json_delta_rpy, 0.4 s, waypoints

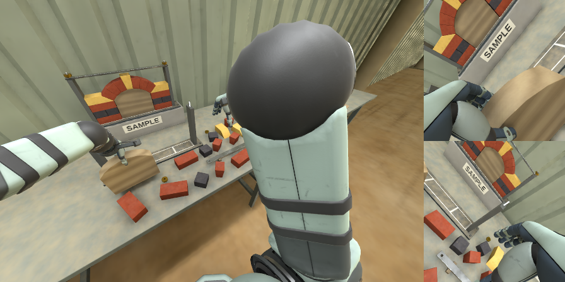R 493 -325 330, 1 1 -100, 100 0 1, 81, tips 13 -10 103, 18 89 104, 3 90 105, -11 90 102. L 634 45 192, 0 0 -100, -100 -1 0, 38, tips 14 -15 105, 17 -66 105, 3 -66 105, -11 -66 102. Base. Head -32 41. Camera 128 -47 614, 64 -40 -66, -53 -85 0

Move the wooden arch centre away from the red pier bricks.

{"right": {"position": {"x": -0.8, "y": 1.7, "z": 0.6}, "rotation": {"roll": -0.2, "pitch": 0.5, "yaw": 0.0}}, "left": {"position": {"x": -43.0, "y": 86.1, "z": 32.3}, "rotation": {"roll": 0.2, "pitch": 0.2, "yaw": -0.4}, "grip": 0.29, "thumb": {"thumb_x": -1.1, "thumb_y": -19.8, "thumb_z": -5.0}, "index": {"index_x": 0.1, "index_y": 12.1, "index_z": -2.1}, "middle": {"middle_x": 0.0, "middle_y": 7.0, "middle_z": -1.0}, "ring": {"ring_x": 0.9, "ring_y": 3.8, "ring_z": -1.0}}, "base": {"forward": -0.2, "left": -0.1, "turn_left": 0.0}}
